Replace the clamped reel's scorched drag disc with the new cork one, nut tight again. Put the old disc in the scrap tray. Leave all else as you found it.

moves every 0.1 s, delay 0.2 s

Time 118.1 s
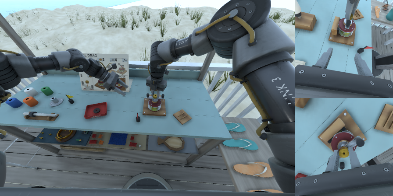C546 R512616364500600500586500449026e552517321 L465606367570571496494500400061e383540315

R500500500500554500500
R500500500500556500500
R500500500500556500500
R500500500500556501500
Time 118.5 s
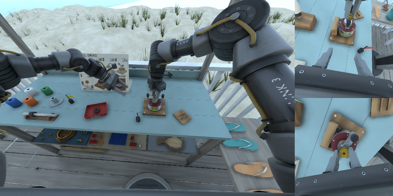C546 R511616364500600500545500411026e554521323 L465606367570571496494500400061e383540315

R500500500500556501500
R500500500500555500500
R500500500500555500500
R500500500500556500500
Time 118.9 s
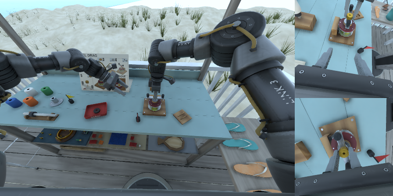C546 R512616364500600500479500402026e557525325 L465606367570571496494500400061e383540315

R500500500500556500500e502507502
R500500501500556501500e500499500
R500500501500555501500
R500500501500556500500e501499499
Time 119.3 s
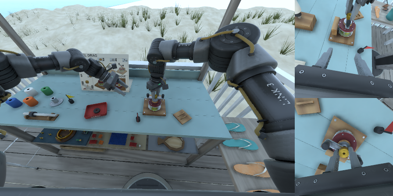C546 R512616364500600500412500453026e558529326 L465606367570571496494500400061e383540315

R501500501499556500500e500498499
R501500501500556501500e499498500
R501500501500556500500e501500500
R501500501500556500500e500500500
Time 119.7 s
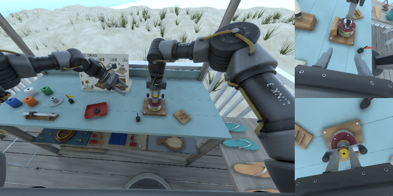C546 R511616364500600500402500518026e558529326 L465606367570571496494500400061e383540315

R501500501500556500500e500500500
R501500501500556500500e500498499
R501500500500556500500e500499500
R501500500500556500500e500497499
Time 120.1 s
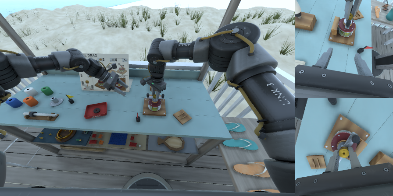C546 R511616364500600500442500582026e558529326 L465606367570571496494500400061e383540315

R501500500500555500500
R501500500499555500500e500501500
R501500500499556500500e500498499
R501500500499555500500e500498499
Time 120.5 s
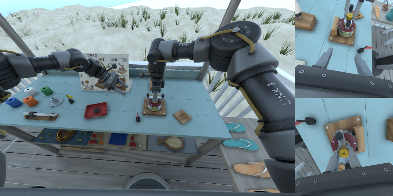C546 R511616364500600501516499599026e558529326 L465606367570571496494500400061e383540315

R501500500500545500500
R501500500500533500500e500497499
R501500500500518500500
R501500500500507500500
